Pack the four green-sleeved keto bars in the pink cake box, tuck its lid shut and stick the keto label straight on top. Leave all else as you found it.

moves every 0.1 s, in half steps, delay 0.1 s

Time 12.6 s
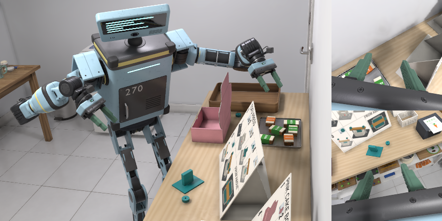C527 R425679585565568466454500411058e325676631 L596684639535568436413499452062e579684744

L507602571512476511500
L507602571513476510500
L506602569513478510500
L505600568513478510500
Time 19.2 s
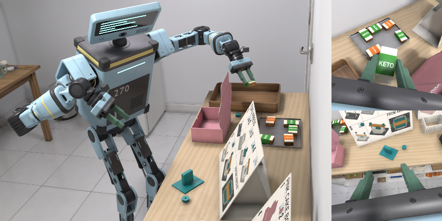C527 R439679588571568484479500402058e331676606 L581695704530566431408501460036e534662812

L452412498511512503500
L443398496513512504500
L435394493514514502500
L418412482518520501500
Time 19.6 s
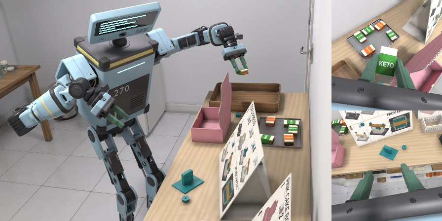C527 R438679588571568484479500402058e331676606 L571678704524571434405502468036e537666809

L400442469521528501500
L387484453524534504500
L381520445526538502500
L384542442526540502500e523504398
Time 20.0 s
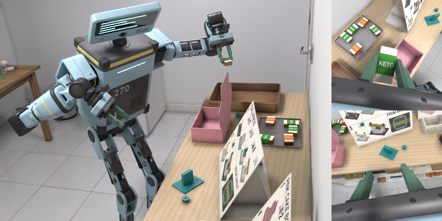C527 R439679588571568484479500402058e331676606 L547666696508582443400504491036e548675781

L394556443526538502500e516496413
L418578444520530502500e507514435
L445600445511520503500
L465612450506516503500
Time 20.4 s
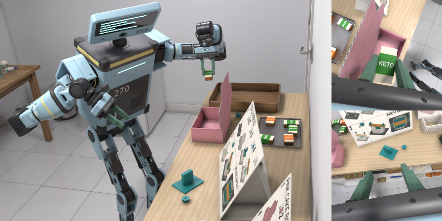C527 R438679588571568484479500402058e331676606 L529678685496590457401503515036e550676767

L473616453506514503500
L478606457504512501500
L482590461503510500500
L488568472503508500500
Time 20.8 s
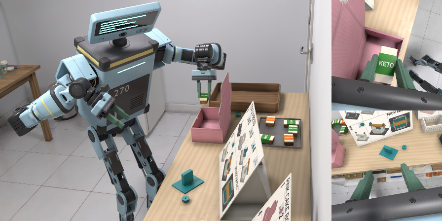C527 R439679588571568484479500402058e331676606 L522703675491592462403501526036e548687761

L492548482
L496526490501502501500
hold
hold
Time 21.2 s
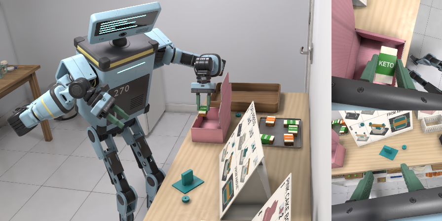C527 R439679588571568484479500402058e331676606 L520714670489593464404500530036e546693758

hold
L497528500
L493558502
L493580502
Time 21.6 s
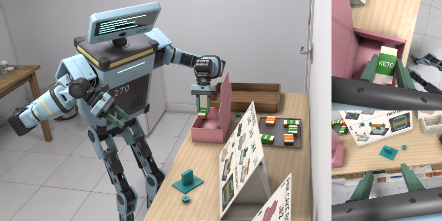C527 R438679588571568484479500402058e331676606 L520718670488593465405500530036e546694758

L497588500499500499500
L500584500
L500572503
L500556503
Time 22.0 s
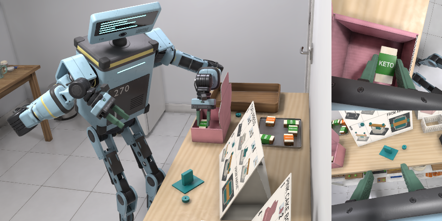C527 R439679588571568484479500402058e331676606 L519736670489593464405500530036e542701762

L499540501500500500513
L499520499
L500508500
L500502500
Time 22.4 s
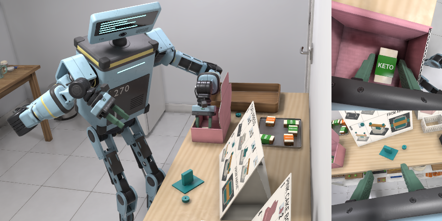C527 R439679588571568484479500402058e331676606 L519744670489593464405500530049e541705764

hold
hold
L500474500
L501446499
L503420500
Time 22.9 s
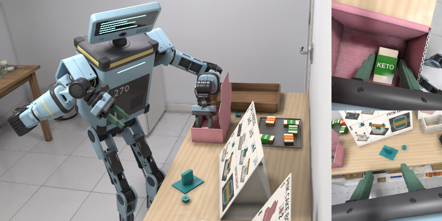C527 R439679588571568484479500402058e331676606 L519740670489593464404500530049e542703763

L502402504
L508392521497500500500
L515392542494498500510
L523406569490496502500
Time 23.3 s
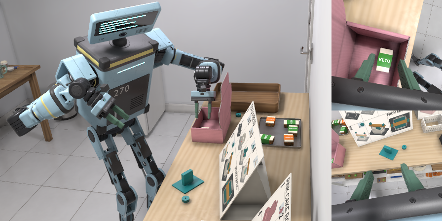C527 R439679587571568484479500402058e331676606 L520722672489592463405501530049e545696763

L528418590489496503500
L531424598487496502500
L531426598487494502500
L532434588487494502500
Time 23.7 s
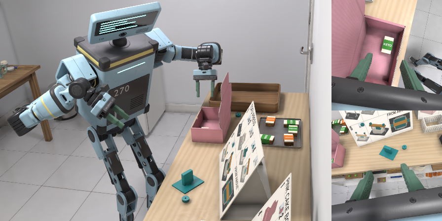C527 R439679588571568484479500402058e331676606 L526702690490589455404502526059e546684784

L535440583489496503500
L561456564487492502500
L599480536483486500500
L624498518479482502500
